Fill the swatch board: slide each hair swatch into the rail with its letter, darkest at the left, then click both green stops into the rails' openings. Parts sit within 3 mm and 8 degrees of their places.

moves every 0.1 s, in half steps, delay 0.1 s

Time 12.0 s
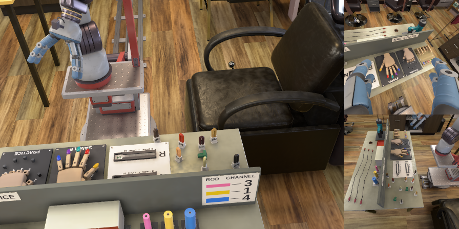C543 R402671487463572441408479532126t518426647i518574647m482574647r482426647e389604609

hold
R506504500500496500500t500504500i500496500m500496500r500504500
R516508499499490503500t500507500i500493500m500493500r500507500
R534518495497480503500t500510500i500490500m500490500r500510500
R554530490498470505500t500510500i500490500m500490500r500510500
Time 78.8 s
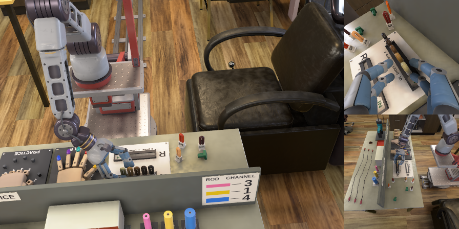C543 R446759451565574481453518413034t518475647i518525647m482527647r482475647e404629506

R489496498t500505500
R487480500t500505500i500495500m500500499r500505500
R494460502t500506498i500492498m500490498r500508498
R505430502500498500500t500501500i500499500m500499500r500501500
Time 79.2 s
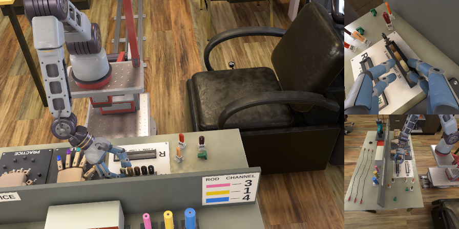C543 R444757451565574481453518413024t518480647i518520647m482526646r482480647e403628507

R512410504497492499500m500496500
R532410514493488498500t500499500i500500501m500500501r500499500
R555432525493484498500t500499500i500501500m500497500r500499500
R581460540493482498500
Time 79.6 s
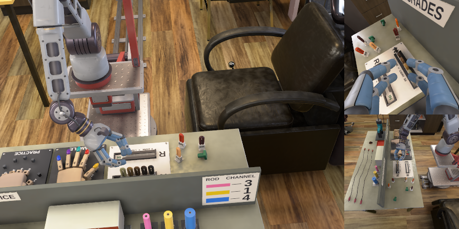C543 R448740453566573482458516410021t518481646i518518647m482522646r482482646e403619518

R595484543490480497500i500501500
R604500549490480497500
R604504549490480497500m500499500
R602504549490480495500
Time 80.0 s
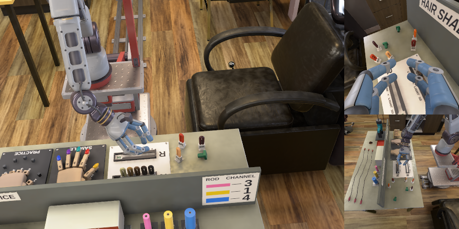C543 R468737462569571487471511405022t518481646i518519646m482520646r482482646e412616524

R601506548492480494500
R601506548492480494500
R603506547492480494500
R601510548492480494500
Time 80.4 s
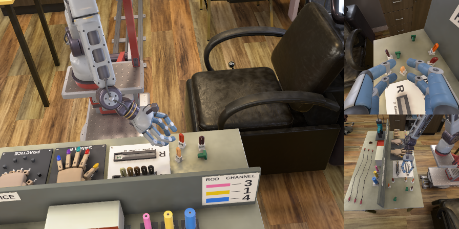C543 R489738472573568493485505401022t518481646i518519646m482519646r482482646e422617525

R599516546492482494500
R588520541494486496500
R573522534497490497500
R553520524
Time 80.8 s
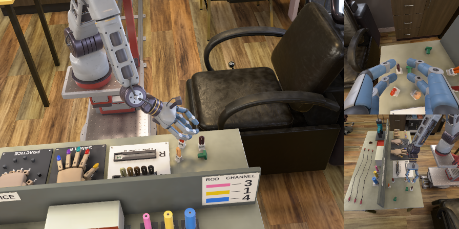C543 R508741481575566498497501400022t518481646i518519646m482519646r482482646e433620526

R535516515499498498500
R518508509
hold
R500500500
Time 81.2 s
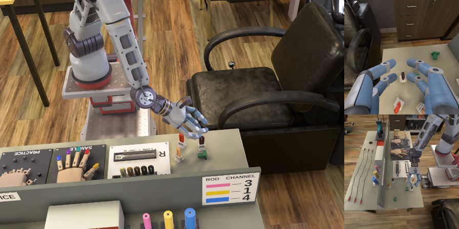C543 R514744484576565499498500400022t518481646i518519646m482519646r482482646e439622525

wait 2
R505512496
R511524494
R513538494
R511540494
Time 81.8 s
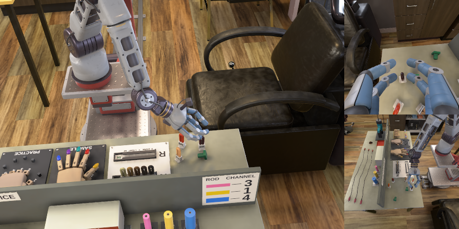C543 R516747483576565499498501400022t518481646i518519646m482519646r482482646e440624524

R509538497
R504526499
R502514499
hold
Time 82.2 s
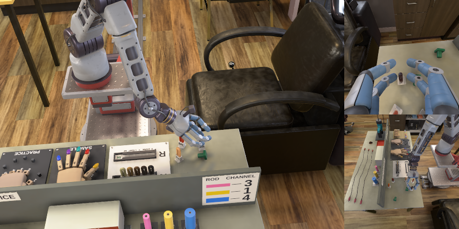C543 R517753483576565499498500400022t518481646i518519646m482519646r482482646e444629520

hold
hold
Rm500494501r500506501
Rm500488496r500511496
Rm500488496r500512496
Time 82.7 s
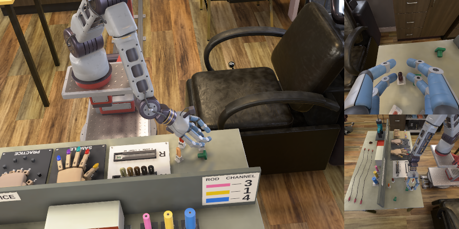C543 R517754483576565499498500400022t518481646i518519646m482517647r482483647e444630519

Rm500487495r500513495
Rm500489496r500511496
Rm500488495
hold
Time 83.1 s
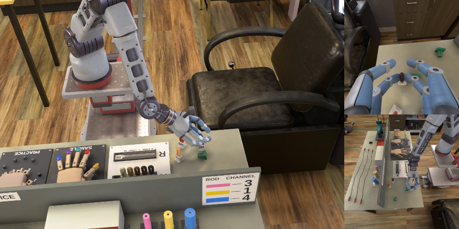C543 R517754483576565499498500400022t518481646i518519646m482510644r482490644e444629519

Rm500489495r500511495
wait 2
R500480500
R498456501
R494426500
R482410498
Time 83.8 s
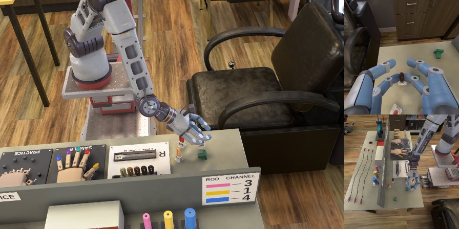C543 R517750483576565499498500400022t518481646i518519646m482510644r482490644e443627521

R458412495500498500500
R432432492
R407462488500498500500
R392482487
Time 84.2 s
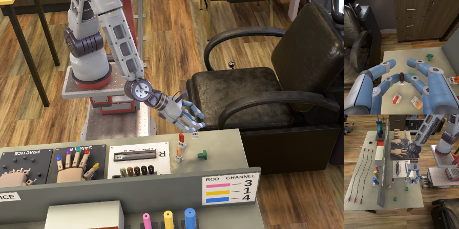C543 R509734482576565499499500400022t518481646i518519646m482510644r482490644e432617530

R385496487500498500500
R386500489
R388500488500496500500
R388500488
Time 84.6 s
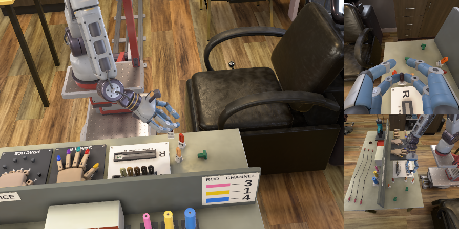C543 R487732479576565500500500400022t518481646i518519646m482510644r482490644e420613530

R387500486
R387502486500498500500
R387502486
R390508487
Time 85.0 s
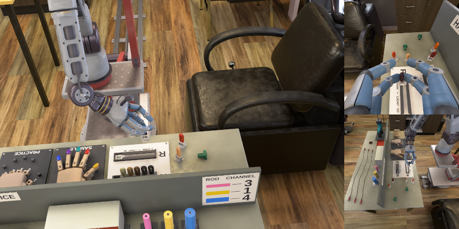C543 R464732477576565501501500400022t518481646i518519646m482510644r482490644e409613529

R401526488501498502500
R418550490
R447568493500498500500
R472572497
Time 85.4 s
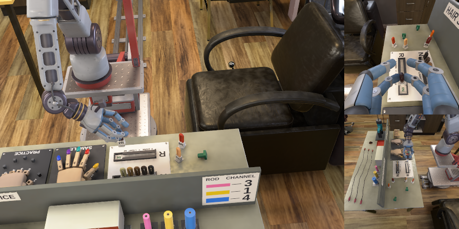C543 R443737474576565502503500400022t518481646i518519646m482510644r482490644e398615523

R491560499
R498540501
R500520500
hold
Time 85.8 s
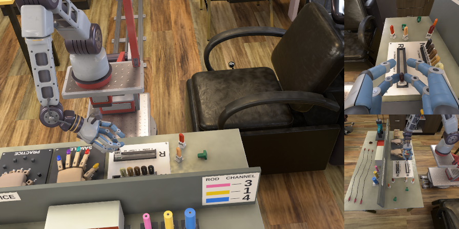C543 R439749474576565502503499400022t518481646i518519646m482510644r482490644e395623513

hold
hold
hold
R502502499
R502506499
